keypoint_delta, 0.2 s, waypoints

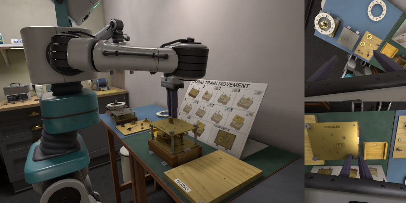R 75 223 741, 0 100 0, -33 0 95, 22. L -185 40 1054, 0 100 0, 92 0 -40, 128. Base. Camera 357, -1 21 98, 100 7 0

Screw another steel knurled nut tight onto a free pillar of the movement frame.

R500500499517500512484499491 L500500500
